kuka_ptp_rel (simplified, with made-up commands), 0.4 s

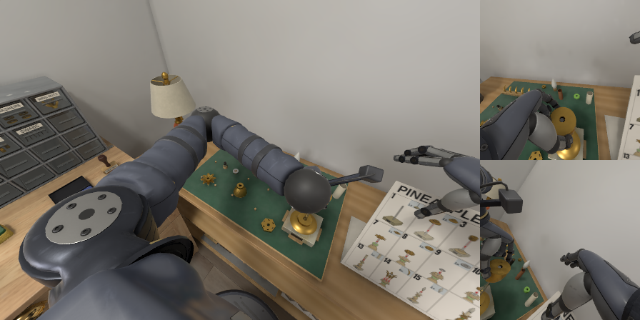R joints 72 60 -60 129 62 -46 31, 503 -93 326, 36 35 -87, 61 61 50, 96, tips 15 -12 123, 21 106 124, 4 106 125, -13 107 122, -28 104 102. L joints 81 30 -86 134 39 -107 141, 456 46 213, 29 -38 -88, -80 -60 0, 35, tips 15 -14 124, 15 -82 126, 6 -45 63, -10 -43 56, -22 -41 51. Torso joints 658. Base. Camera 113 51 612, 55 44 -71, 63 -78 0

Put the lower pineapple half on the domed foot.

R: PTP_REL {A1 -0.11, A2 0.05, A3 -0.03, A4 0.04, A5 -0.12, A6 0.10, A7 0.02}
L: PTP_REL {A1 -5.06, A2 0.24, A3 -7.68, A4 -2.10, A5 -9.55, A6 4.37, A7 2.55}
L: GRIP(19.2)
